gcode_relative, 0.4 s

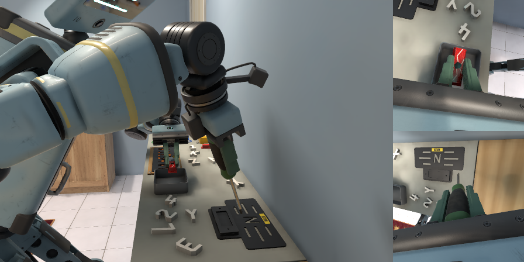R 403 -426 209, 34 27 -90, 18 -96 -22, 29. L 368 -15 79, -8 -70 -71, -99 12 -2, 17. Base. Camera 235 -927 381, 22 95 -22, 97 -23 -1

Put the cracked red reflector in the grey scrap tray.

T1 G91 G1 X0.0 Y0.0 Z0.0 A0.0 B0.0 C0.0 S0.0
T2 G91 G1 X-3.0 Y8.9 Z-0.7 A0.2 B0.3 C-0.2 S14.2
